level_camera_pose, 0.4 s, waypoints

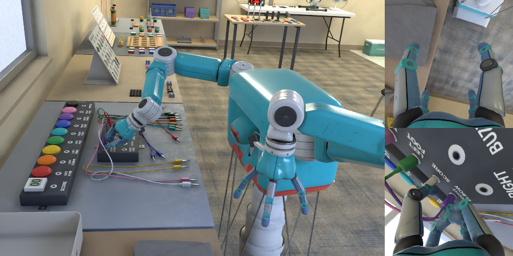R -271 664 1286, -72 70 3, 5 9 -99, 34, tips 0 -35 123, -12 0 96, 0 13 123, 17 0 76. L 199 481 704, 0 100 0, 31 0 95, 126, tips 0 73 123, 73 0 123, 0 -73 123, -73 0 123. Base. Camera 1506, 3 41 91, 100 -6 0
R432666572428570503505509401034t500500500i500500500m500500500r500500500 L550620426500600500531500595126t500500500i500500500m500500500r500500500 B500500500

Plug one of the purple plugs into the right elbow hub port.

R434664572428570503505510401042t500493497i494500488m500501499r500500504
